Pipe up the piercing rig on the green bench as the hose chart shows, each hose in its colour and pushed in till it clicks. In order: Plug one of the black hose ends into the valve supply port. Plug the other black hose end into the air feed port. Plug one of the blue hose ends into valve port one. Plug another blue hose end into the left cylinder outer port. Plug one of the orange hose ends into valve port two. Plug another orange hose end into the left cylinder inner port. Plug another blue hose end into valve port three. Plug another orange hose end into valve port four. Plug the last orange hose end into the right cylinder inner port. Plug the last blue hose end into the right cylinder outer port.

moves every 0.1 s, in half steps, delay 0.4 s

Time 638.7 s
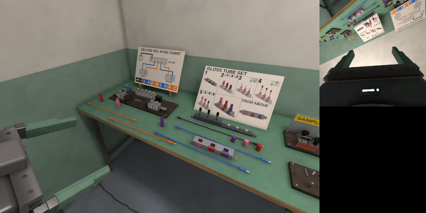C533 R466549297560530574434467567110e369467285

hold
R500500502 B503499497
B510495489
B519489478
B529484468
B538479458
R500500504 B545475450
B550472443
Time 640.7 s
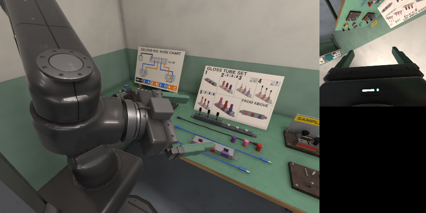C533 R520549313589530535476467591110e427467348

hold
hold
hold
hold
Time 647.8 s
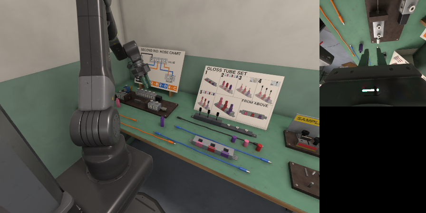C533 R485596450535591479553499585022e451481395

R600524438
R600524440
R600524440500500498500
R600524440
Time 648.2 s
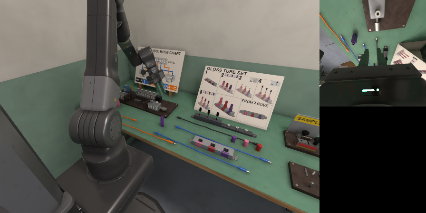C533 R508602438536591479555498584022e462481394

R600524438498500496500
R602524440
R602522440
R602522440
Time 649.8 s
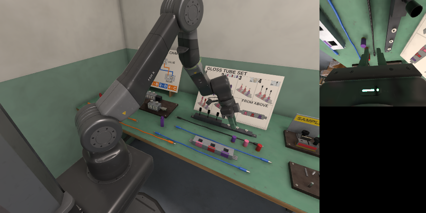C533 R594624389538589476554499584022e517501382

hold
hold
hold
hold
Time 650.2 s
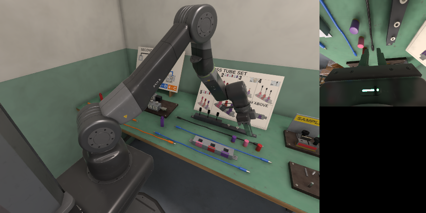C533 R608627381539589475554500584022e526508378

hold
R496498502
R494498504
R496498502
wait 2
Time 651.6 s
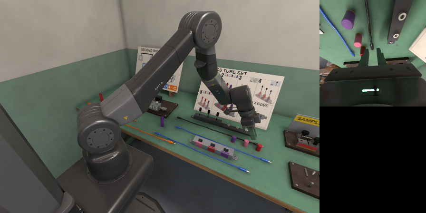C533 R615632377540588474554500584022e531514376

R498506500
hold
hold
R498498498500500500478
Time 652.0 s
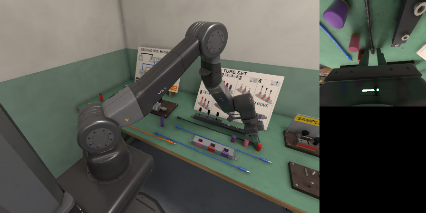C533 R617639375541588474554500584022e534518376

hold
hold
hold
hold
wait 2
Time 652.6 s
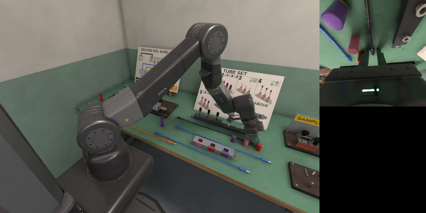C533 R617639375541588474554500584021e535519376

hold
R496482500
R492462502
R483434509504502504500
R473414516509502509500
R457398525513504515500
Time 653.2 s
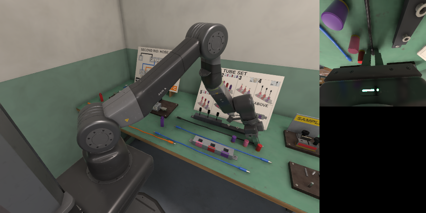C533 R617639375540588474554500584011e535519376

R446390531517506521500
R440386538522506525500
R438386538522506527500
R432388540520504529500
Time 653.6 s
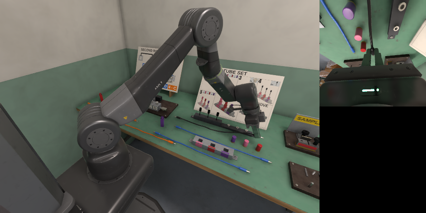C533 R611621378535591479555498583011e525505374

R427390545520502529500
R421396549520500529500
R413402553520496529500
R407408556518492531500
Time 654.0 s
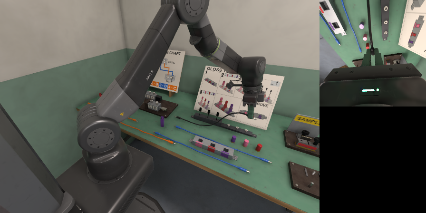C533 R600600385519598490559497581011e515494371

R403414558516490531500
R402416560516488531500
R399418558516488531500
R407424554516488527500
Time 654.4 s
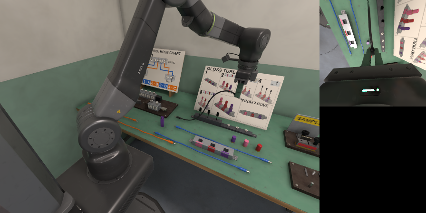C533 R583578395499600504558497581011e503484367

R419434547514490525500
R440450534511494519500
R461468520507496512500
R479482509504498506500
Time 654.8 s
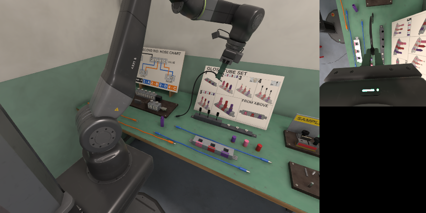C533 R560559409474595515550500587011e492478365

hold
R498498498500500502500
hold
hold
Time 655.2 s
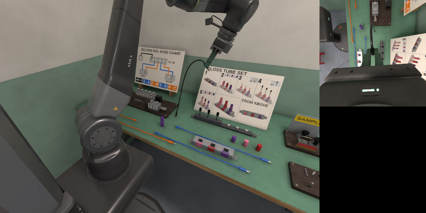C533 R551552414465592519547500588011e489476365

hold
R480498505502498502500
R461498512502494506500
R435498520505490512500
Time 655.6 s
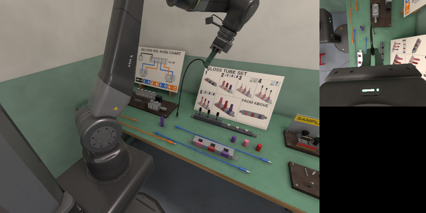C533 R551551414464591519547500588011e489476365

R409498526507488516500
R386496533509486519500
R370494538511482523500
R364494542512480525500
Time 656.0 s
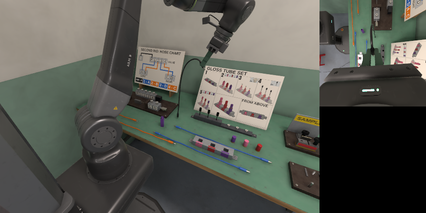C533 R545551416460590519544500590011e488476365

R362494543512480527500
R362496541512482527500
R364494540512482525500
R366492540512482525500
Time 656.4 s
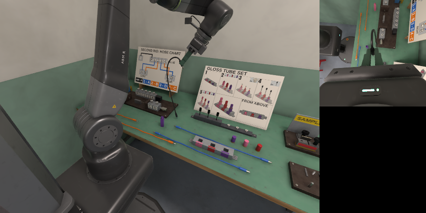C533 R517551425443580519531500595011e477472364

R368492542509482523500
R368490544509484521500
R369486546509488517500
R373482550507490516500
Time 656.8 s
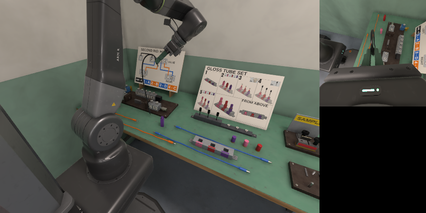C533 R487550433426566516518497598011e470470365

R375478552505492512500
R379476558502496508500
R386478561
R404504568
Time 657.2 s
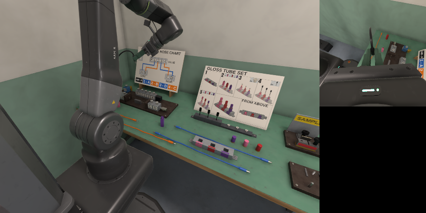C533 R459547443417554511508493599011e463470367

R428536573
R474570566500504502500
R517594553
R541602542500504502500
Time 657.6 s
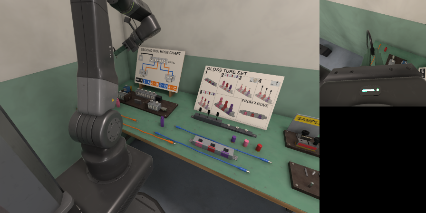C533 R435545456415552509506493600011e457471372

R546602537
R546602533500504500500
R546600533498504500500
R546596535
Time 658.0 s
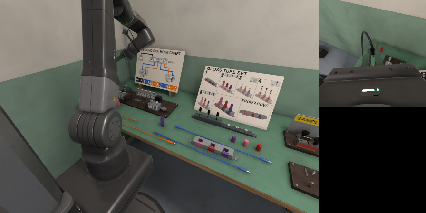C533 R433561467414551510508493599011e459476385

R545594543498504500500
R541584556
R536572570498504502500
R531552582496506502500
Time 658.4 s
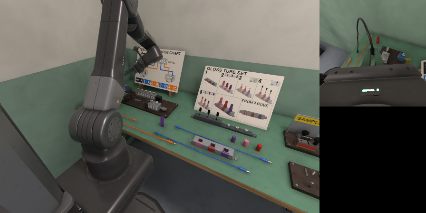C533 R443583476414550511510494599011e466488402

R526536591496506504500
R519528585496506504500
R515532573496506502500
R507536546
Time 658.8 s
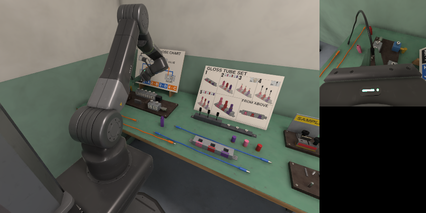C533 R452601490414549512512497599011e474504418

R503540518
R500530504
R500516500
R500508498
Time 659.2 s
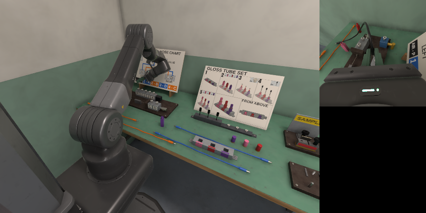C533 R455609508413548513515500599011e477524430

hold
hold
hold
hold
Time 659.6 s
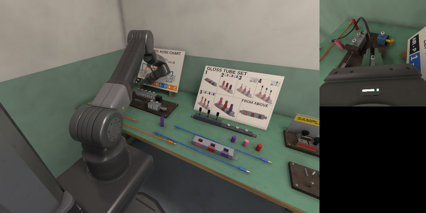C533 R455615508413548514516500599011e477528432

hold
R502496496
hold
R502498496
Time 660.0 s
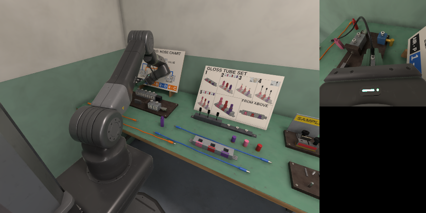C533 R455615509413548514516500599011e477528432

hold
hold
R500502496500500504500
R498506496500500506500
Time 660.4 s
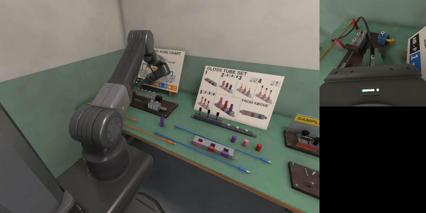C533 R456614508413548514516500599011e478527431

R500512498
R500514498
R500510498
R500504496
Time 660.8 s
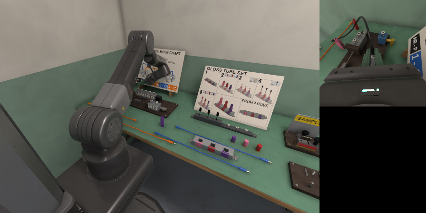C533 R456615508412546514516500599011e478529432

hold
hold
R500512496
R500520498
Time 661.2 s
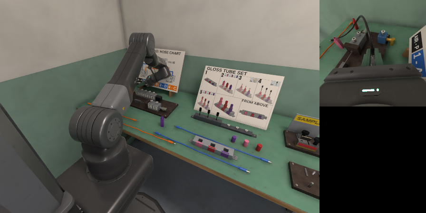C533 R456617508412545514516500599011e479530432

R500524498
R498526498
R498528498
R498528498
R498522498
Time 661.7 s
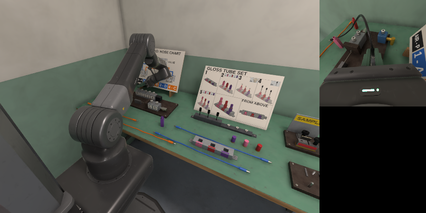C533 R456618508412545514516500599011e479531433

hold
R500514496
R500504496
R500500496
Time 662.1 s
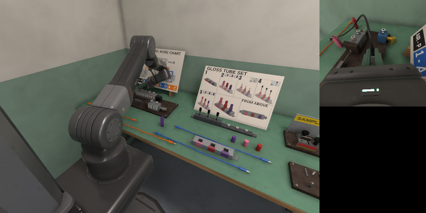C533 R456620508411544514515500599011e479533434

R500496496
hold
hold
R502494496500500500512
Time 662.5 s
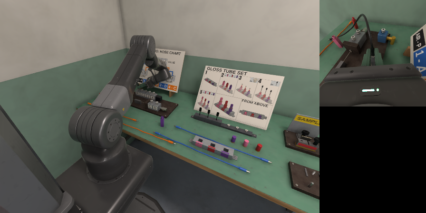C533 R456620508411544514516500599011e479533433

hold
hold
hold
R500498498
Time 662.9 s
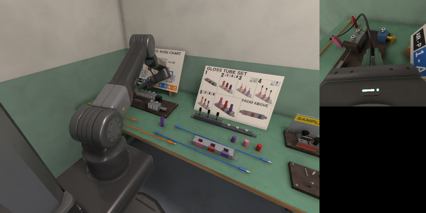C533 R456620508412546514516500599011e479532433

hold
R506496498
R518492495
R533482488498500498500
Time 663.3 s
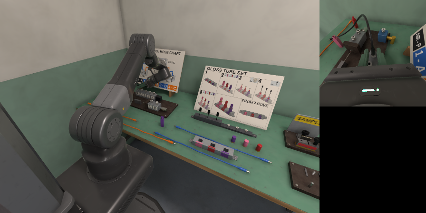C533 R456619508412546514516500599023e479531433

R551470479494502496500
R530466462481508491500
R476476439465512482500
R429480422450516475500
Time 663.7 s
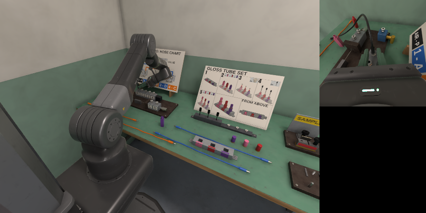C533 R460618507412546514516501599023e481531432

R414482413444520471500
R414482411442520472500
R414482409440520472500
R414482411442520470500
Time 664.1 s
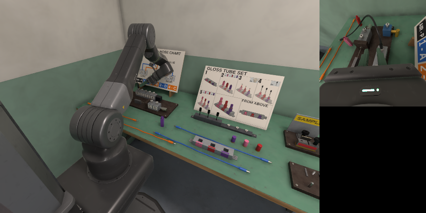C533 R457612495420559508526522594023e475515425

R413480417444522467500
R415482425446524465500
R420484437448526461500
R425488457453528457500
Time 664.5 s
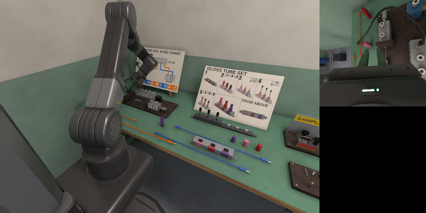C533 R439608476435575491548550572023e458499416

R430496476461532450500
R438514496469534446500
R442540508476536443500
R453564513485534447500
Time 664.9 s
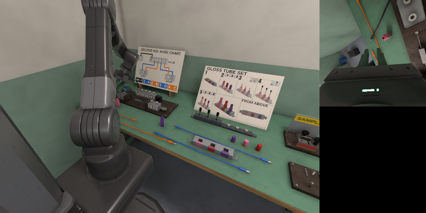C533 R422605463455585471575553540023e441493410

R465578512493528454500
R477574509498522464500
R484554507501516476500
R490530503501508486500
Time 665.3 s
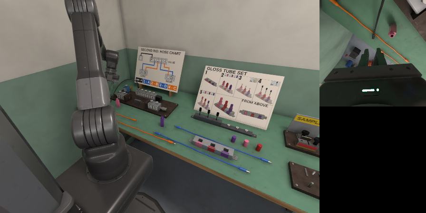C533 R410611464481591463596525513023e429497412

R498510500
hold
hold
hold
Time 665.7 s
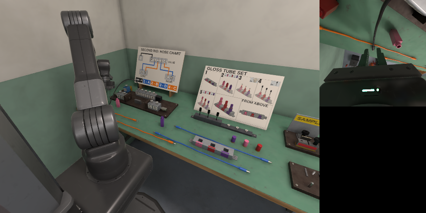C533 R405626466499593463600501498023e417509419

R499506486504504500500
R498514474506508500500
R500524460508512500500
R499534452510514499500
R499538458510510499500
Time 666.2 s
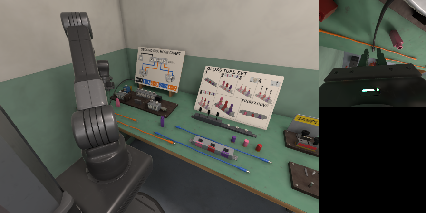C533 R405626466499593463600500498023e416509419

R500540472506506500500
R501530486502504500500
R502518494
R500506498
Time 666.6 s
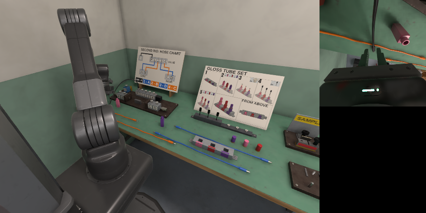C533 R405633458496595470599500488023e415506415

hold
hold
R500502498500500500478
hold
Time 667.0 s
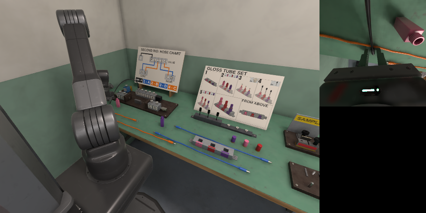C533 R405638455496596471599500486023e414508416

hold
hold
R498500500
hold
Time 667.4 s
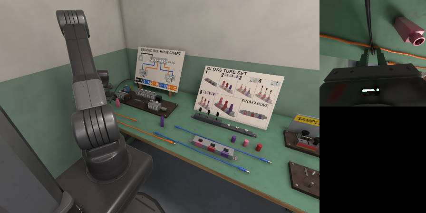C533 R405638455496596472599500486023e414508416

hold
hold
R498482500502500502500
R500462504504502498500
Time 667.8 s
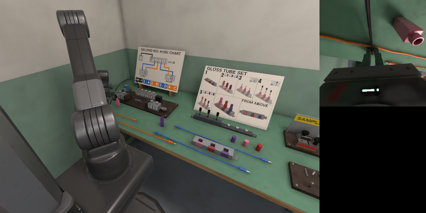C533 R405638455497596471599499486011e414508417

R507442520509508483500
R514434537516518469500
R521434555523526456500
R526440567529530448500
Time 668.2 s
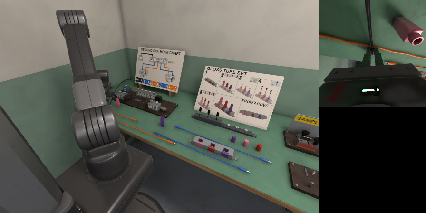C533 R405637455496596472599500486011e415507416

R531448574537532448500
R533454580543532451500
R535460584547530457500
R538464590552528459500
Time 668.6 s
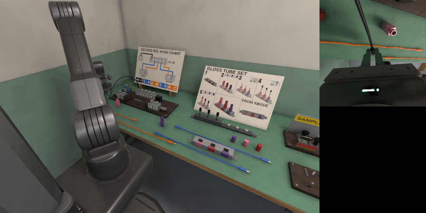C533 R408624463513597482595482473012e413501410

R540470594556526462500
R540474598556524464500
R538478604556520468500
R537482606555516475500
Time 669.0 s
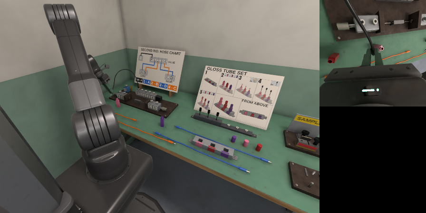C533 R415613483548587507572465440011e408506412

R536488602549512481500
R532498592543508485500
R524518569531504488500
R515534541518500493500
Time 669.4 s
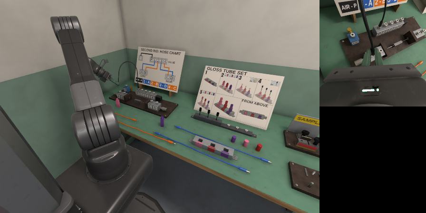C533 R423608505570565528552480417011e407518421

R507532518508500498500
R504522502
R502512498
hold
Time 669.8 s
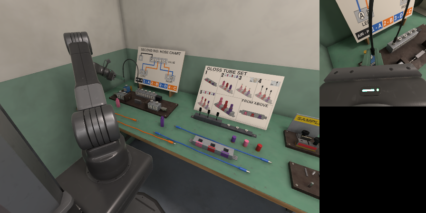C533 R428608522577550539546498411011e408529427

hold
hold
R502504496
R502510498
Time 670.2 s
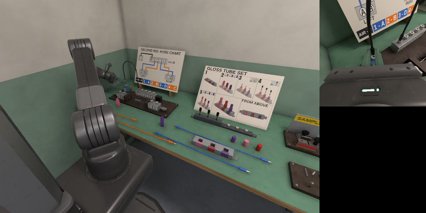C533 R428614525578548541546501411011e408535430

R502514498498500500500
R502516498
hold
R500504496
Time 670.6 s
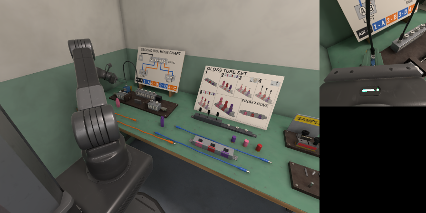C533 R429615525578548541546501411011e408535430

hold
hold
R500512496
R500520496
